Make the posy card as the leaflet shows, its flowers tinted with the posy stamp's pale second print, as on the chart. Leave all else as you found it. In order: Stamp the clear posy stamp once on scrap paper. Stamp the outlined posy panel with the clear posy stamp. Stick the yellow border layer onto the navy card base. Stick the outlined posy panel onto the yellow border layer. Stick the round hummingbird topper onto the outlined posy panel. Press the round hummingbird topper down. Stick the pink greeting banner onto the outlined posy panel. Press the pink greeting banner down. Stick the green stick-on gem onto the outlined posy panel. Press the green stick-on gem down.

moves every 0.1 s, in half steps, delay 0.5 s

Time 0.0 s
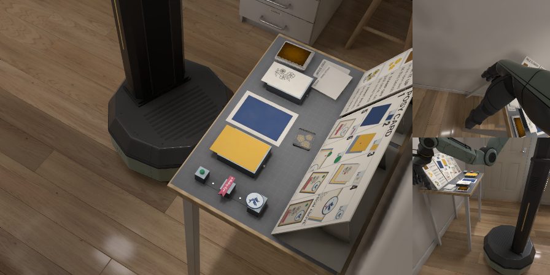C557 R642767602500600500557500418115t519487648i527625649m505626650r484626645e543735601

hold
R493500488500504500500t500503501i500496501m500496500r500496500
R482502473500510500500t500507501i500493501m500493500r500493500
R471504454500516500500t500510501i500491500m500490500r500490500
R460506438500516500500t500511500i500491500m500490500r500490500
R451506425500516500500t500510500i500490500m500489500r500490500
R444506417500516502500t500510500i500490500m500489500r500490500
R444506413500516502500t500510500i500489500m500489500r500489500
R444508411498516500500t500504500i500499500m500499500r500494500
R444508411498516500500t500515500i500493500m500496500r500495500
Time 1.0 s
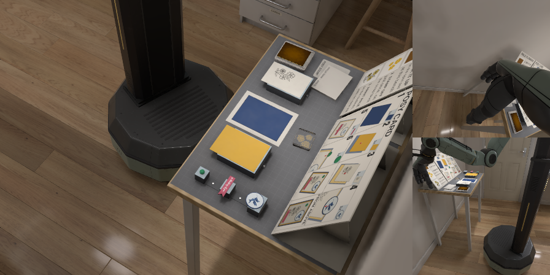C557 R638767595500600500550500413101t520496649i527616650m505617650r484617645e541737598

R444508413500516502500t500501500i500498500r500499500
R444508415500516502500i500501500m500499500r500498500
R446508415498516502500t500497500i500500499m500498500
R446506413498516502500i500499500
R444506413498516500500t500501500
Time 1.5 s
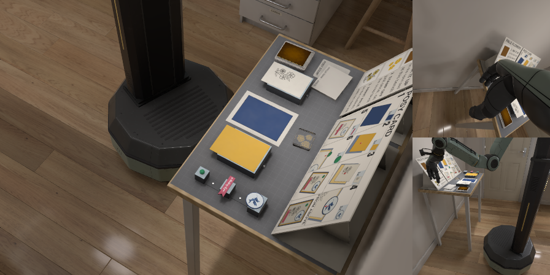C557 R623769571501600500536500407076t520509649i527604650m505604650r484603645e531746588

R444508413498516500500
R444508413500516502500
R444508415500516502500
R446506415498516500500
R444506413498516500500
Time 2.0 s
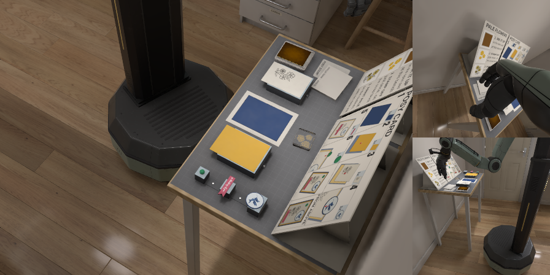C557 R608771547500600500522500402069t520512649i527600650m505600650r484600645e521752579

R444506413498516500500
R444508413498516502500
R444508415498516502500
R444508415498516500500
R446506413498516500500
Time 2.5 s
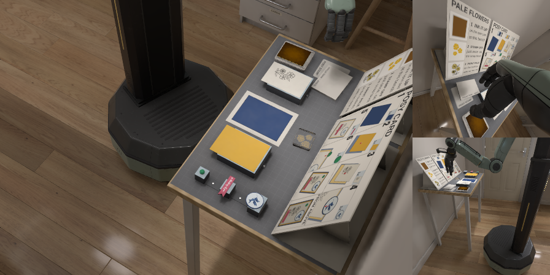C557 R594773526500600501508501400068t520513649i527600650m505600650r484600645e513756572

R444506413498516500500
R444506413498516500500
R444506413498516500500
R446506415498516500500
R446506415498518500500
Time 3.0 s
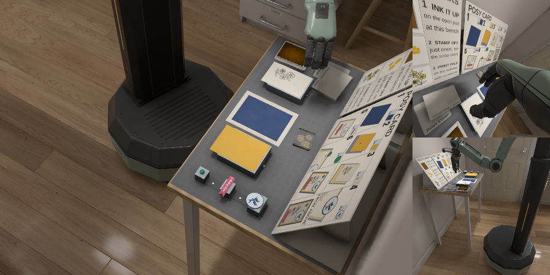C557 R579775502500600501493501400068t520513649i527600650m505600650r484600645e508757565

R448506417498518502500
R453506425498516502500
R460506436498516500500
R469502452498516500500
R478500465498516500500
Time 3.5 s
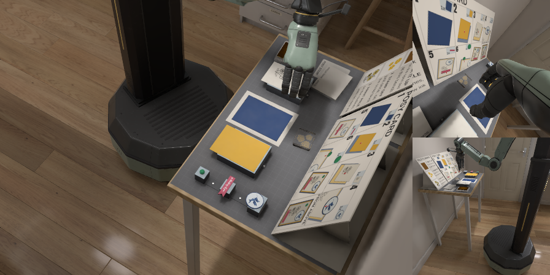C557 R562777475501600501476501403068t520513649i527600650m505600650r484600645e505756556

R487502479498512500500
hold
hold
hold
hold
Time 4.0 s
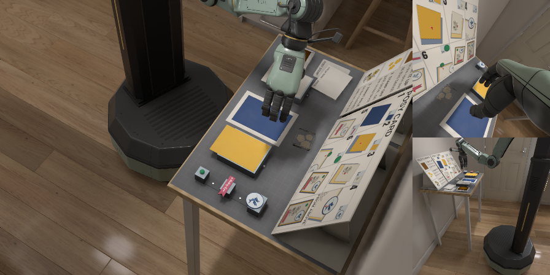C557 R551778458500600501461501408068t520513649i527600650m505600650r484600645e505753547

R516512497
R534528492500498500500
R551544489
R561556488
R563566488500498500500
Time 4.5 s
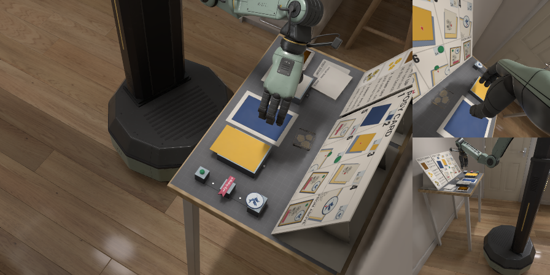C557 R550779456500600500458500409068t520513649i527600650m505600650r484600645e506753545

R557574488
R536572494
R516566497
R504554500
R500538500
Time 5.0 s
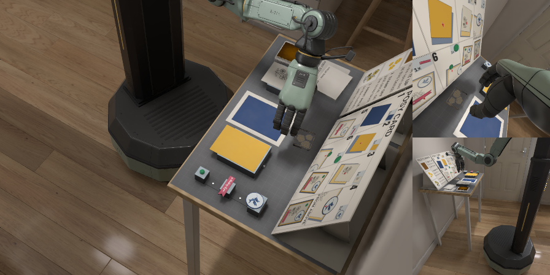C557 R562790453500600500459500409068t520513649i527600650m505600650r484600645e511750543

R498520500
hold
hold
hold
Rt500501500i500499500m500498500r500498500
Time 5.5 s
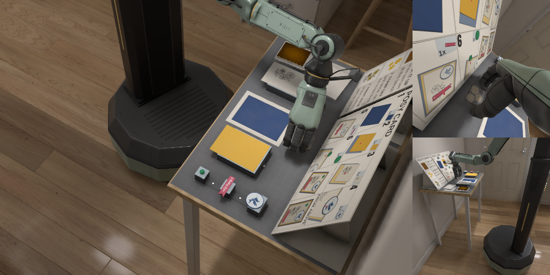C557 R569807452499600501459500409068t520513649i527600650m505600650r484600645e516747541

Rt500504500i500495500m500495500r500495500
Rt500508500i500492500m500492500r500492500
Rt500510500i500490500m500490500r500490500
Rt500511500i500489500m500489500r500489500
Rt500499500i500499500m500499500r500495500
Rt500510498i500496499m500499499
